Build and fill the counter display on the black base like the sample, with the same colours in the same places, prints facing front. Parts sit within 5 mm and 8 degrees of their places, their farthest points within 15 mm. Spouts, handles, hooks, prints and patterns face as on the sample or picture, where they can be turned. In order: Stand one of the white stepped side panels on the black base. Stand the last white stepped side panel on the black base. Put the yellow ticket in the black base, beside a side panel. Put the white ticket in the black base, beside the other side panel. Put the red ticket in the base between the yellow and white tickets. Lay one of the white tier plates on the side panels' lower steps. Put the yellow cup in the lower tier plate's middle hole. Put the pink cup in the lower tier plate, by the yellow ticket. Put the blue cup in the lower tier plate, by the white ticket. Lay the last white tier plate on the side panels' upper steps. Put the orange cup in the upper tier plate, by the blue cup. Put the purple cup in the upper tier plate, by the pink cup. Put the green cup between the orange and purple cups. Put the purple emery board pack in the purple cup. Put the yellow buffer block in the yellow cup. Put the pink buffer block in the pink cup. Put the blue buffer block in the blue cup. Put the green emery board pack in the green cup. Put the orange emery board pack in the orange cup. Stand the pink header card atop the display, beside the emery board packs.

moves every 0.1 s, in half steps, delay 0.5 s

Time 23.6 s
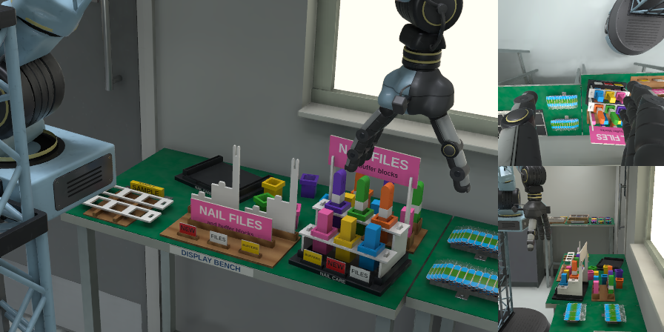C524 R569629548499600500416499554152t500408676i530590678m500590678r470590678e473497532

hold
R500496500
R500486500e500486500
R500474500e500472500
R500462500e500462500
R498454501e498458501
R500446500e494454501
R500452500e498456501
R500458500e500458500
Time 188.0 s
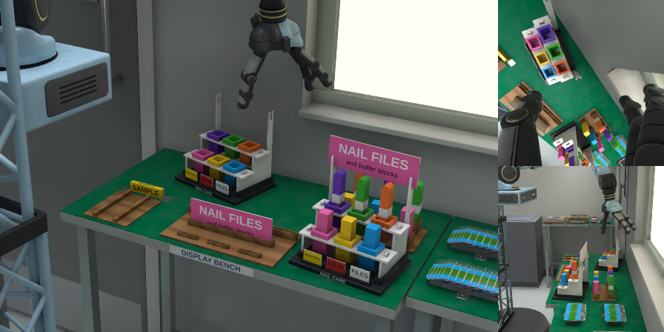C524 R519639677509599515591486539152t500410677i530620662m500589679r470618662e414512668

R524474485500502500500t500510499m500490499
R538478476503508501500t500509499m500490499
R547484468505514502500t500508499m500490499
R555494462506520504500t500507500m500490500
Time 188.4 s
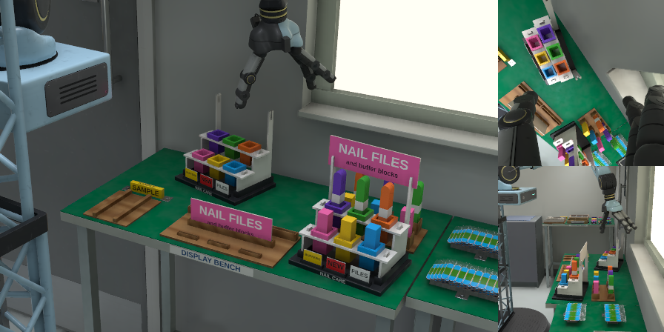C524 R519639677509599515591486539152t500410676i530619662m500588679r470625657e414511667

R557504461506522504500t500506500m500490500
R557512461506522504500t500507500m500489500
R555516462508522503500t500508500m500488500
R555520462508524503500t500508500m500488500
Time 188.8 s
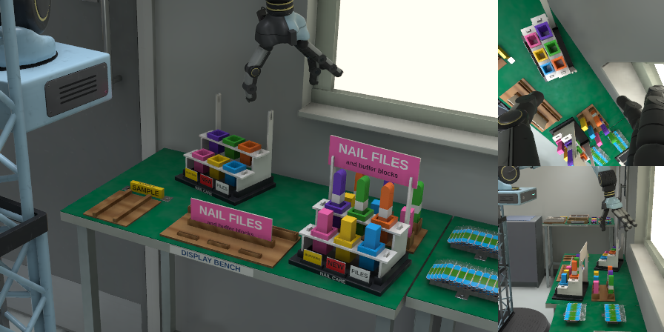C524 R525634673509598516593486535129t500422676i530619662m500574678r470625657e420509666

R555522462508524503500t500508500m500488500e558524493
R555524462507522501500t500508500m500489500
R555524462507522501500t500509500m500489500
R555524462509524500500t500509500m500488500
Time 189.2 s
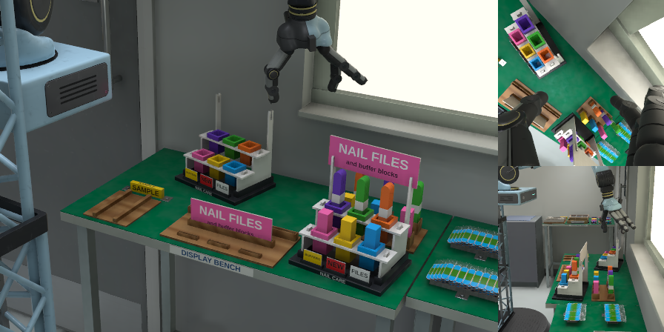C524 R537635664509598519597488519109t500429676i530619662m500562678r470625657e433511664

R555526462509524500500t500510500m500488500
R553528463509524500500t500509500m500488500
R553528463509522500500t500509500m500488500
R553528463508522499500t500510500m500489500e550526484
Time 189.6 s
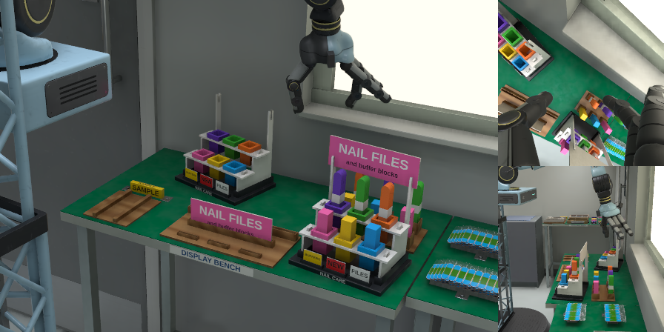C524 R549640656510597522599489501087t500438676i530619662m500548678r470625657e446516662

R553528463508524499500t500511500m500495500e548530485
R550532464508524499500t500512500m500496500
R548534465508522499500t500512500
R542536468506522499500t500512500
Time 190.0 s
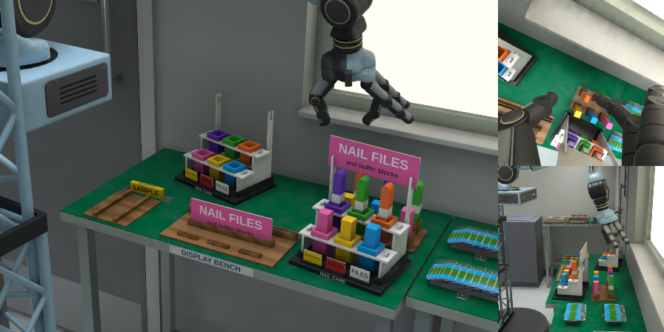C524 R561646648514595526598491482063t500448676i530619662m500534678r470625657e459520658

R535538475506520499500
R526534484505516498500t500503499i500504496m500494499r500499501
R515532489505512498500t500502500i500505495m500499500r500500499
R506524493504508498500t500504500e507522501
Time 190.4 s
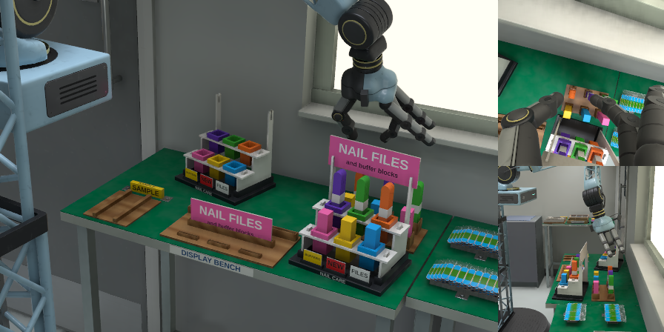C524 R573653640519594529593492465044t500460676i530619662m500526678r470625657e470526654

R503516497501506497500t500503499m500499499r500500499e500516504
R500508500t500501500m500502500
Rt500502500
Rt500502500i500505495m500498500r500505496
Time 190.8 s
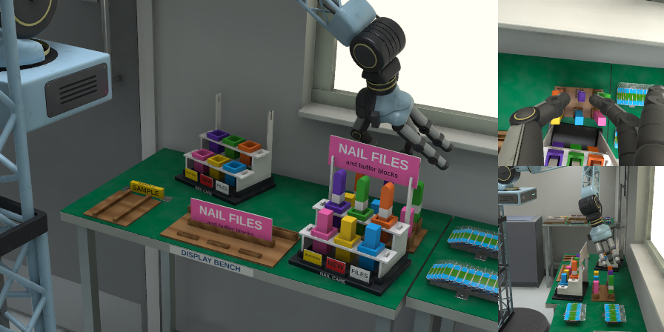C524 R580662635523592531587494452031t500468676i530619662m500522678r470624658e476531651

Rt500506499i500502498m500491498r500502498
R500500500t500501500i500504497m500501500r500503498
Ri500503497r500505496
Ri500503497r500505496
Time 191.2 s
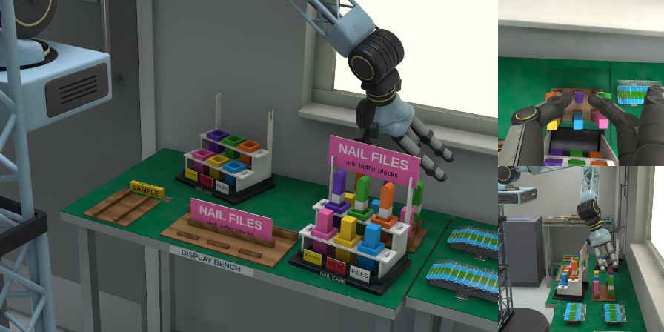C524 R580664635525592531586493450029t500471676i530619662m500523677r470619662e476533652

R500508500501500502500i500505496r500503497
R502520499502500504500i500505496
R501534497
R500542500i500505495r500501499
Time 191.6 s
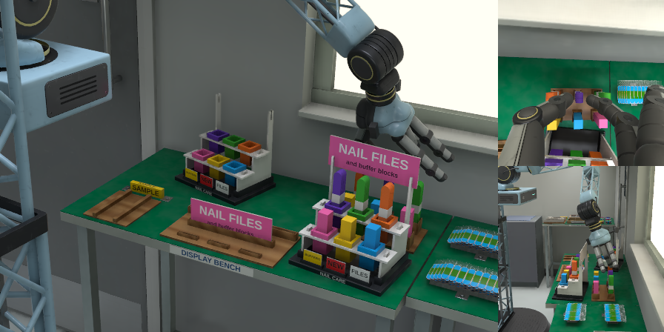C524 R580664635525592530586493450023t500474675i530618663m500520677r470620661e476533652

R498538501t500503500m500497500
R500530500t500504500i500503497m500496500e505528502
R500518500t500504500
Rt500504500m500496500
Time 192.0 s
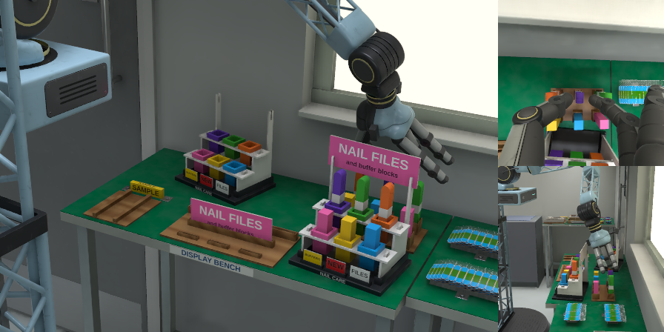C524 R581667634524592531586495449028t500473676i530620661m500524678r470624658e478536651

Rt500504500m500496500
Rt500504500
Rt500504500m500496500
Rt500499500m500499500
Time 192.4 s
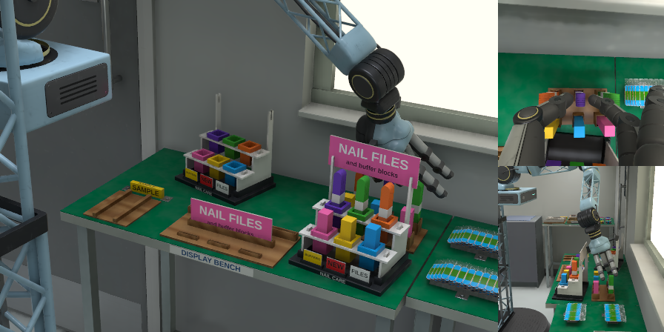C524 R580674634524592531586495450023t500476676i530620661m500522678r470624657e479541651

Rt500502499i500502498m500495498r500498502
Rt500505498i500499501m500491496r500493506
Rt500507497i500494505m500489496
R500490500i500492506m500491497r500492506
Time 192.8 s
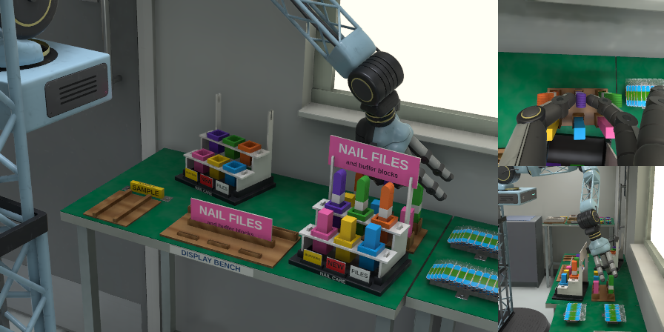C524 R580675635524592531586495450016t500479676i530621660m500519678r470624657e479541651

R500474500t500507498i500492506m500491497r500492506
R500456500i500493505r500492506
R500442500i500493504r500492505
R493424503i500494504m500490497r500492505e476448504
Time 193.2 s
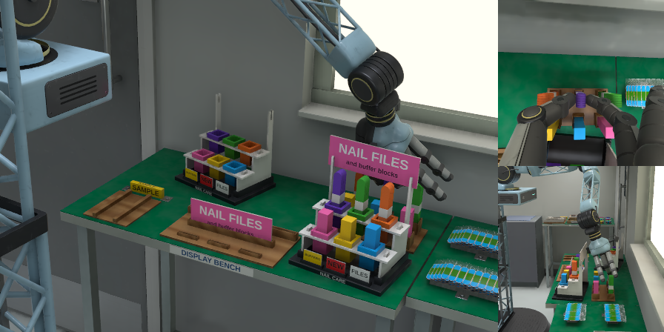C524 R580675635524592531586495450014t500480675i530619662m500517677r470619661e479541651

R482408508501502502500i500495503r500492505e462436508
R463406519498504501500i500494503r500492505e445428514
R445414529498506501500t500507498i500496502r500492504e428428520
R425434538500508500500i500496502e412434524
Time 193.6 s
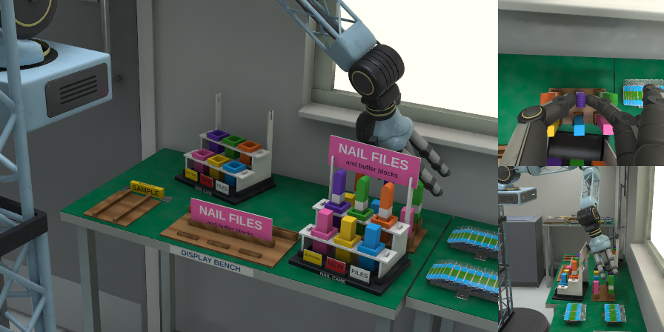C524 R580668635524592531586495450013t500481675i530611668m500517677r470612667e478535651

R409456546500508500500i500496502m500490496e403446529
R402472551498506501500r500496502
R403480553498506501500
R410486549500506500500i500497501r500497501
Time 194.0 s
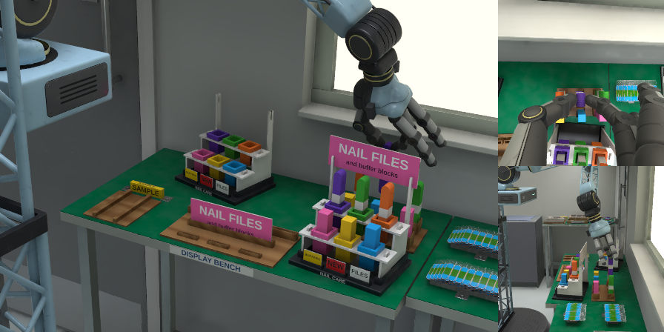C524 R575649637525592531585495448012t500481675i530603673m500516677r470602673e466520654

R422490542500506500500e439446492
R431492538e471420465
R431492538498504501500i500498501e490402443
R428492539500506500500e497404435
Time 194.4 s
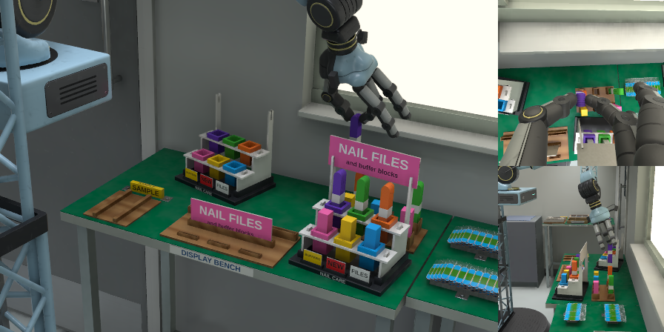C524 R556640647527592529582494443012t500481676i530599675m500516677r470596676e445508659

R421492545500506500500e499412435
R414492552498506501500e500422436
R409492557499506503500e496434443
R406494560501506502500e493450455
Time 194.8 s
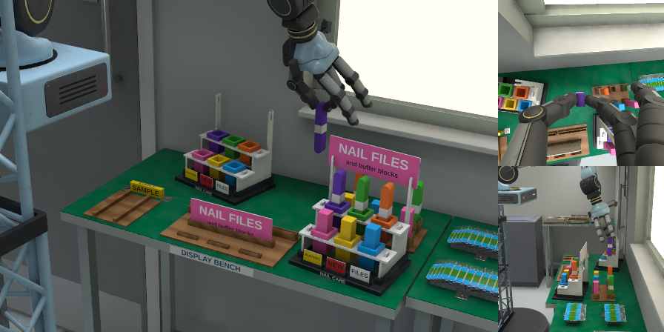C524 R539638656528592528580494440012t500481676i530596676m500516677r470594676e436493653

R406496565500506500500e491464467
R411496569500506500500e495474474
R415500574500506500500e495484485
R421504578501504502500
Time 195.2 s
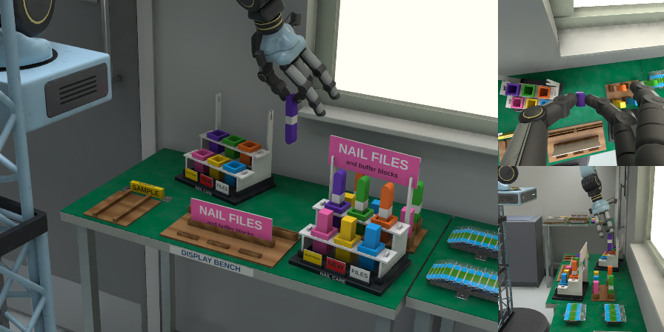C524 R522636667530592526576493436012t500481676i530595677m500516677r470594676e435476640

R425510578501502502500
R436522571501502502500
R449532556
R473532532
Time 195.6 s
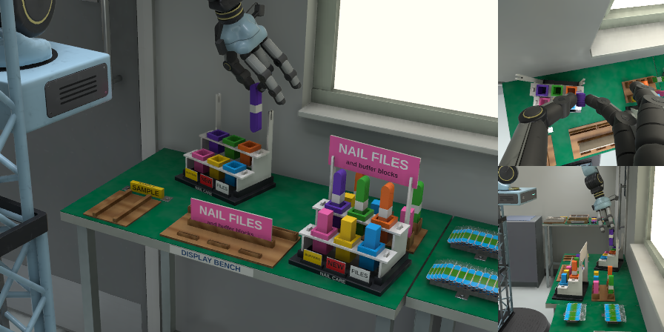C524 R502635681532592524573493432012t500481676i530594677m500516677r470594676e432470635

R490526511
R499512503
hold
hold
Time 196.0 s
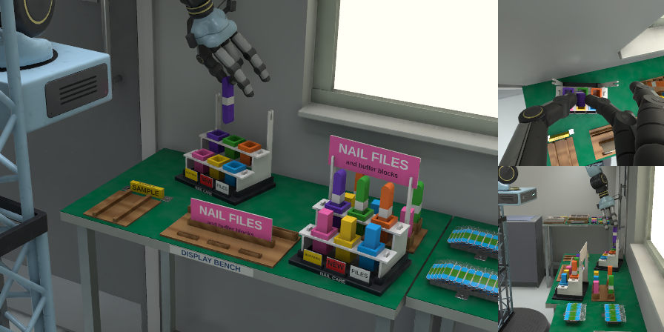C524 R487639697532592524571493430012t500481676i530594677m500516677r470594676e427474641

R501500497
hold
R500502500
R500508500
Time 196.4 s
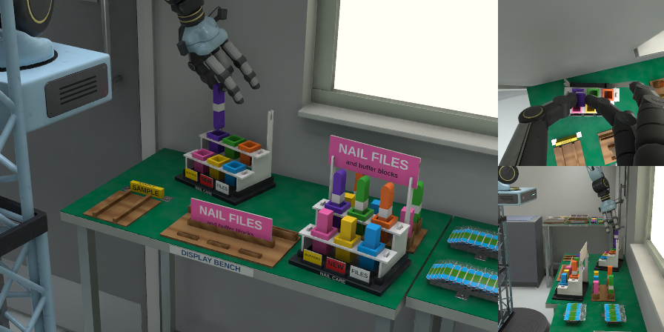C524 R484643700532592524571494430012t500481676i530594677m500516677r470594676e424477644

R499516498498502501500
R497522499
R500530500
R500542500
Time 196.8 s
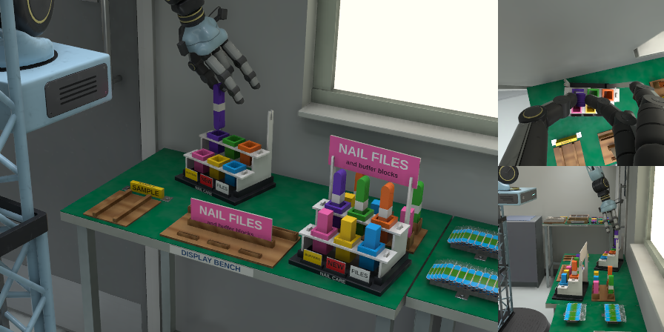C524 R484643700532592524572494430012t500481676i530594677m500516677r470594676e424477645

R500548500e483542536
R500540500e488536527
R502526499e491524519
R500512500e493512510
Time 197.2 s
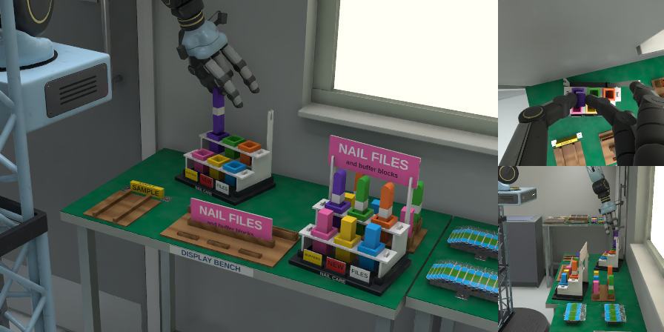C524 R484648700531592523571493430012t500481676i530594677m500516677r470594676e423481648

Re497504503
hold
hold
Rt500505498m500493498
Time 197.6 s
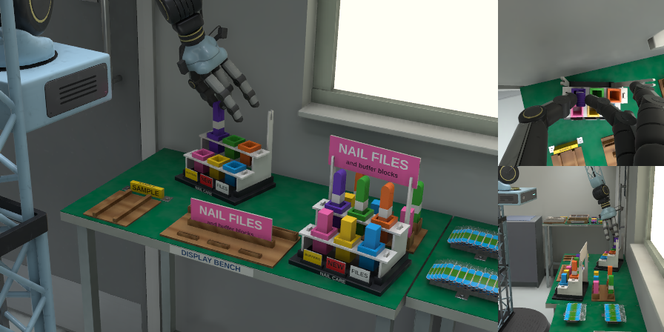C524 R484656700531592523571493430012t500481676i530594677m500516677r470594676e421489654

R500502500t500501500m500498500
Rt500499500m500501500
hold
Rt500499500m500501500
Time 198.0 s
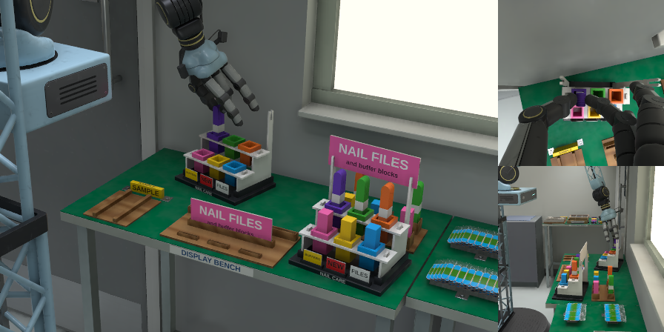C524 R484657700531592523571493430012t500481676i530594677m500516677r470594676e420489655

Rt500498500m500501500
Rt500495500m500504500
R500498500t500493500i500513493m500506500r500513494
R500484500i500519490r500517491
R501466497t500499500i500523486m500501500r500517490
R507446492t500497500m500503500r500516489
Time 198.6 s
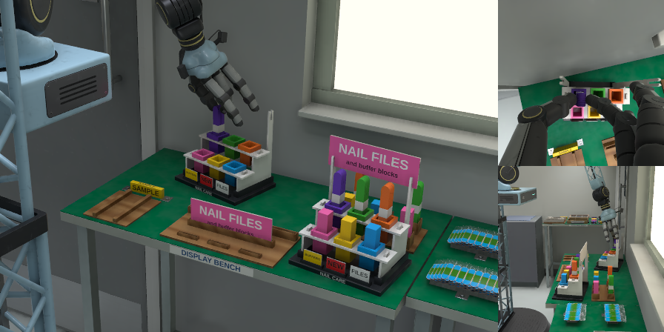C524 R484657700532592523571493430016t500480676i530594677m500519678r470594676e420489655

R515438484t500497500i500511491m500504500r500514490
R533456467496498502500i500505495r500511492
R549478454492496506500i500505496r500506495e591468448
R559494447490494507500i500505496
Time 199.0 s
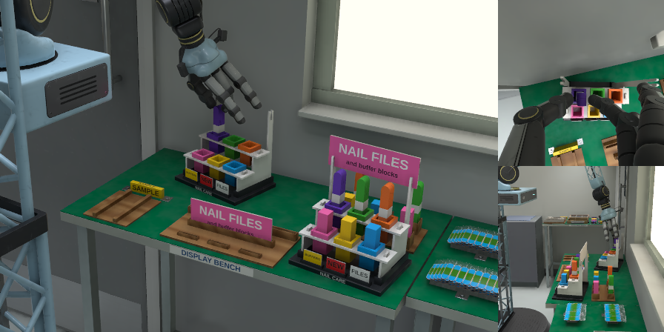C524 R484654700532592523571493430027t500474676i530612667m500524678r470609669e421486652

R565500440488492508500t500499500i500505496
R566506437488494508500i500504496r500502498e604496448
R569512438486494508500e597504452
R573516434484492509500i500502498e593510453
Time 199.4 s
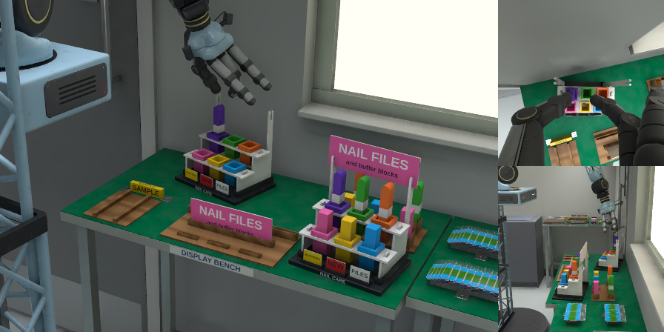C524 R490645694531593521572492431033t500471676i530619662m500527678r470623658e431477643

R579518427484490509500i500504496r500503497e591514454
R581522426484490509500e589520455
R579526427484492507500e586526457
R577528428484492507500e578530460
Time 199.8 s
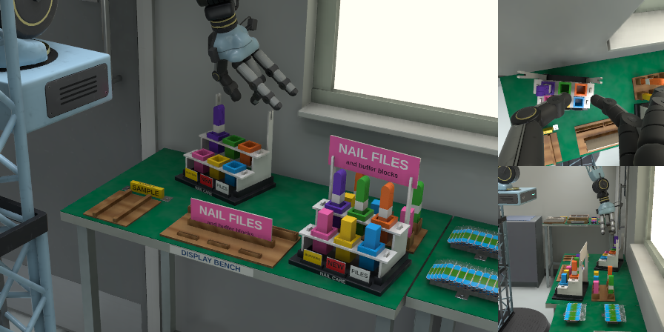C524 R504646681525596514576490435034t500470676i530622659m500528678r470623659e452476632

R577526428484492507500i500503498e571532463
R577528428483492506500e567536468
R576528426483492506500
R576528426483492506500
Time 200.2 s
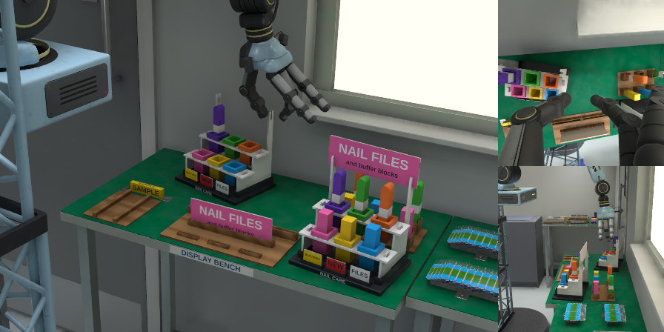C524 R521651665518598504581488442034t500470676i530622659m500528678r470623659e471480623

R574530427483492506500
R573534429484490503500
R566542437486492502500
R553546447486494502500e540554495
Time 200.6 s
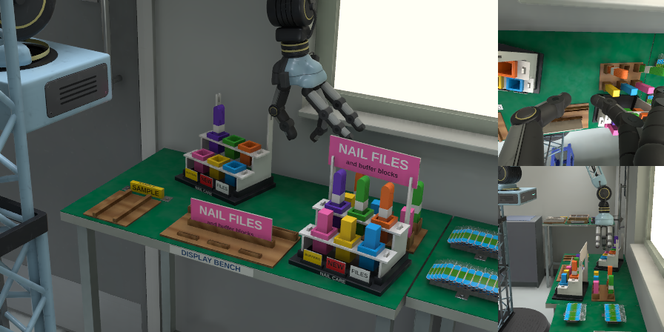C524 R537657649512599492585485449034t500470676i530624657m500528678r470622659e486488615

R533542467e529546500
R517534484496498500500
R504520494
hold
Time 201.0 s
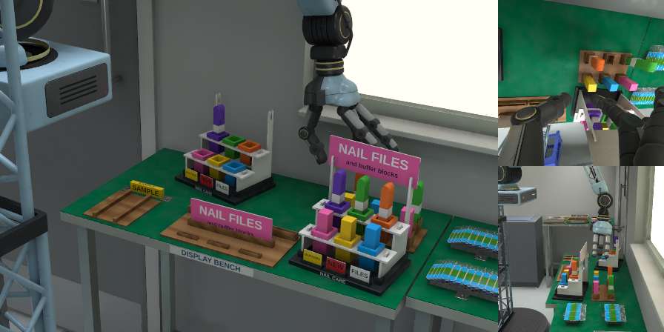C524 R553664633509598481589483457034t500470676i530625657m500528678r470622659e496498611

hold
hold
hold
R500508500503502501500
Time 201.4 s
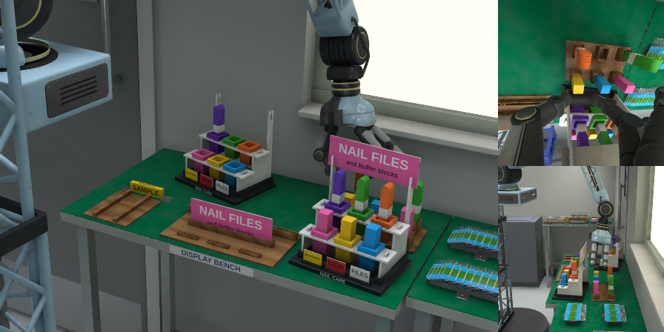C524 R557672628508597477590483459034t500470676i530625657m500528678r470622659e501506611

R502518499503502503500
R502530499
R500538500t500502500m500499500r500502498
R498532501t500505500m500495500
R500520500
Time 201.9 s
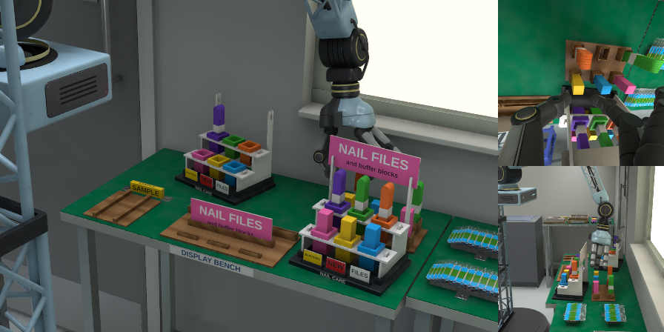C524 R557673628508597478589483459034t500470676i530625657m500528678r470622659e501506611

R499510498t500505500m500495500
R500504500t500505500m500495500
Rt500505500m500495500
Rt500505500m500495500
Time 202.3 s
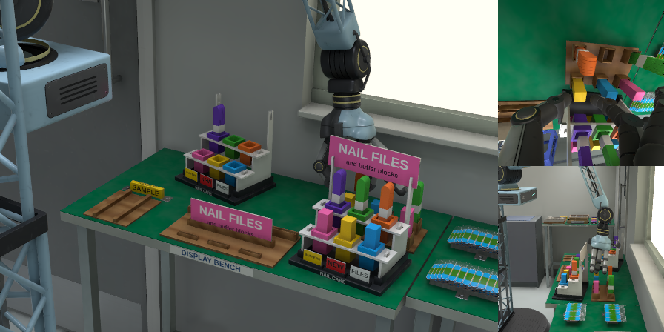C524 R557679628507597478589484458032t500472676i530625657m500527678r470622660e504511611

Rt500502499i500499501m500496499
Rt500504498i500494505m500492497r500500499
Rt500507497i500493506m500488495r500495504
Ri500492506r500492506
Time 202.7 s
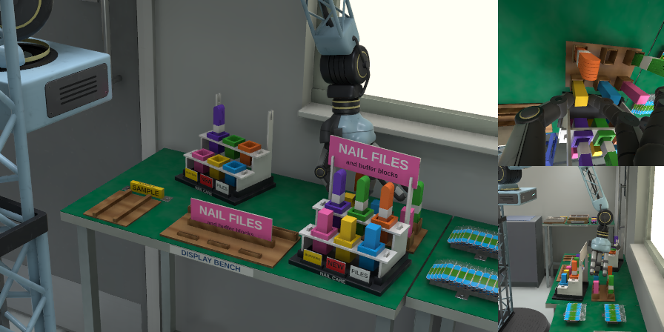C524 R558681628507597478589484458021t500477676i530625657m500521679r470621660e504513612

R500498500t500508497i500492506m500489496r500493505
R500484500i500492506r500496503
R500468500i500492505r500499500
R498452501i500492505r500501499
R491442504i500492505
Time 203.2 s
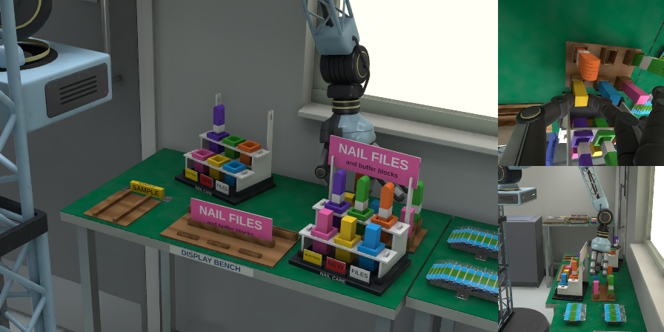C524 R557681628507597478589484458019t500477676i530619661m500520678r470616664e504512612

R469438523i500492505r500503498e472448497
R442440542i500492505
R423452553498502501500i500492504
R415464560498504501500
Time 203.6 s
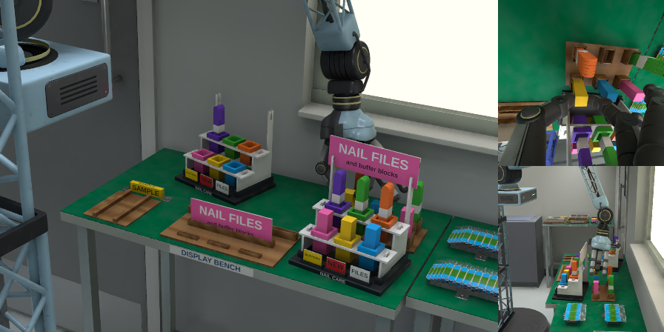C524 R557676628508597478589484458019t500478676i530610668m500520678r470606671e502508611

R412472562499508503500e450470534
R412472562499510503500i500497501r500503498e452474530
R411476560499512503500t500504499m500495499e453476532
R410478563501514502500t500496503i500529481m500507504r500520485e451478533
